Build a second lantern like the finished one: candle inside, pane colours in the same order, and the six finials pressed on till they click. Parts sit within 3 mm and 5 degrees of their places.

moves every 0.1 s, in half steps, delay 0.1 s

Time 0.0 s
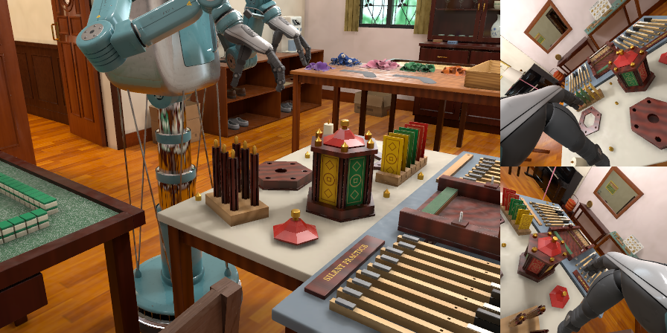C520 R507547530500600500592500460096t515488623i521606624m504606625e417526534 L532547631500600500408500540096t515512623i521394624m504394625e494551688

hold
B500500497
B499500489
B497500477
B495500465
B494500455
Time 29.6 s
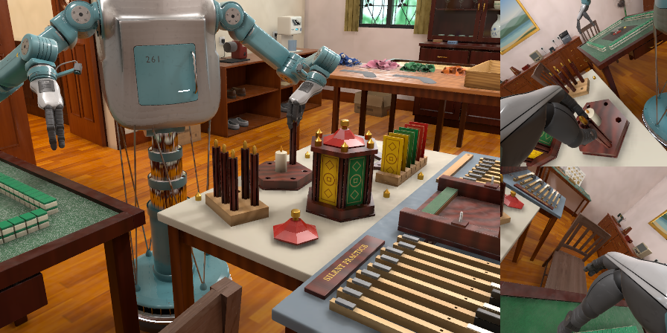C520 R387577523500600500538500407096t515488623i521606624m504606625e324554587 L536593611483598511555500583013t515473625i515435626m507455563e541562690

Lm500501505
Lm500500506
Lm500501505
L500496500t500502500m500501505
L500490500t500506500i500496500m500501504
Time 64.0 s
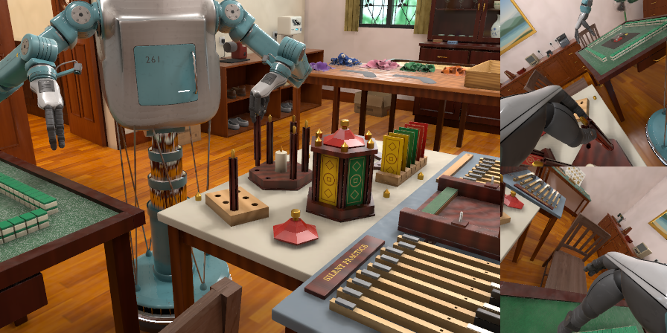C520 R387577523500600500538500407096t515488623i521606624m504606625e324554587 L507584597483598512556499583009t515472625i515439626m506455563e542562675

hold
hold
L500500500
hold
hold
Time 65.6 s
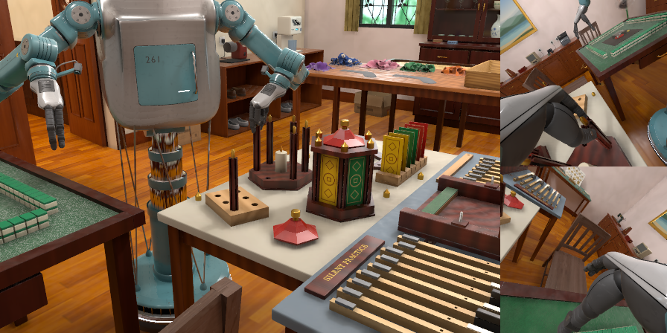C520 R387577523500600500538500407096t515488623i521606624m504606625e324554587 L507593596483598511555500584009t515472625i515439626m506455563e540565678

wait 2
Lt500496499i501505499
L500500500t499500500i500500501
Lt500501500i500499500
Lt500502500i500498499
Li500498499
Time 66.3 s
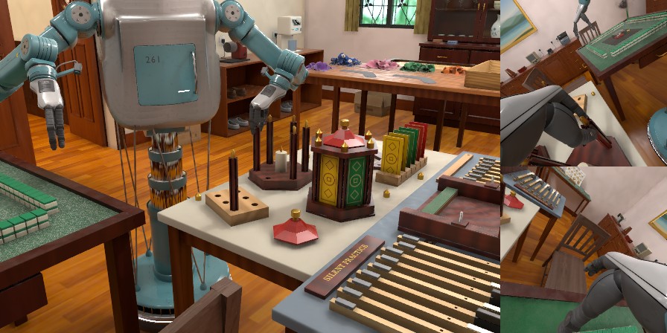C520 R387577523500600500538500407096t515488623i521606624m504606625e324554587 L507593596483598511555500584012t515473625i515438627m506455563e540565678

Lt500503500i499497500
Lt500507500i499490500m500501504
hold
Lt500504500i500493499m500501508
Lt500500499m500500505
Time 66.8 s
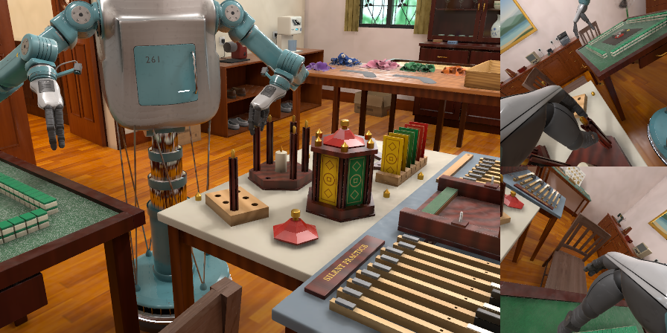C520 R387577523500600500538500407096t515488623i521606624m504606625e324554587 L507593596483598511555500584022t515480625i515429626m506456566e540565678

Lt500499500
L500498500m500500502
L500494500t500505500i500496500m500500502
L500486500m500500502
L499470498m500500502
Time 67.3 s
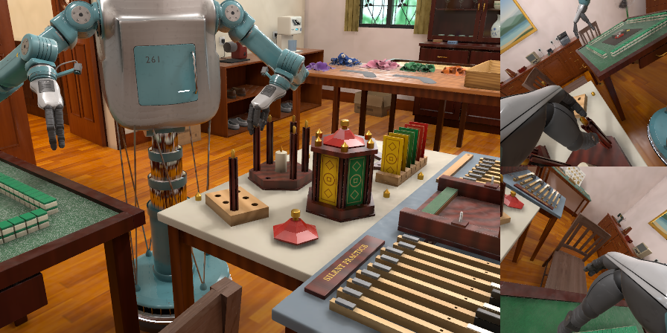C520 R387577523500600500538500407096t515488623i521606624m504606625e324554587 L507593596483598511555500584025t515481625i515425625m506456572e540565677

L498452494500498500500m500500502
L497436482500492500500m500500502
L494426469500486500500
L489428451500478500500
L488434437500472500500
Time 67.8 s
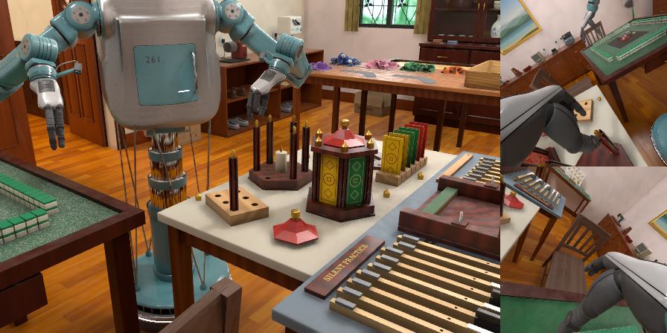C520 R387577523500600500538500407096t515488623i521606624m504606625e324554587 L506578592482598510549500587029t515484624i515423625m506456574e542561667

L484446424501466502500
L482458416500464500500
L482472414500462500500
L484480413498462501500
L484490413498460501500
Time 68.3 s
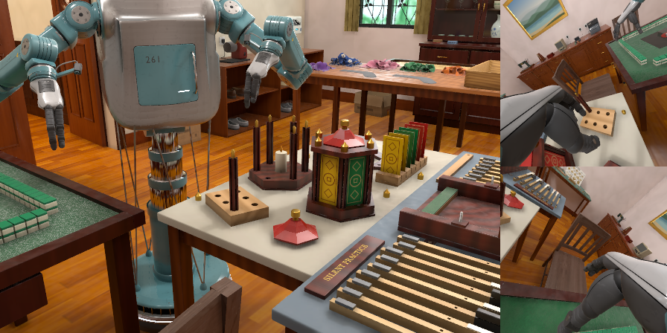C520 R387577523500600500538500407096t515488623i521606624m504606625e324554587 L501566571479598505519499598029t515484624i515423625m506456574e537559646

L482498414499460498500
L482508414499462498500
L482514414498462501500
L482522414498460501500
L482530414499460498500
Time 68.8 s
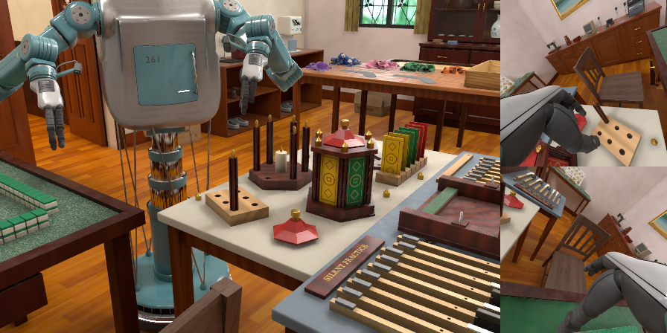C520 R387577523500600500538500407096t515488623i521606624m504606625e324554587 L497567548479598498485499599029t515484624i515423625m506456574e526557630

L483540418499464498500
L484546422498466501500
L488550437498472501500
L490550453499478498500
L495540472499486498500
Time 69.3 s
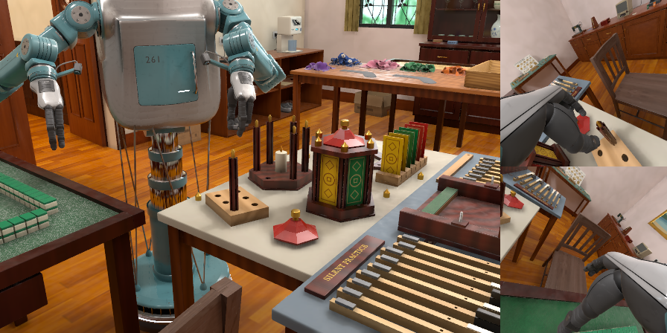C520 R387577523500600500538500407096t515488623i521606624m504606625e324554587 L493577528481598492456499590029t515484624i515423625m506456574e512556619

L496528486
L498516494498498501500
hold
hold
hold
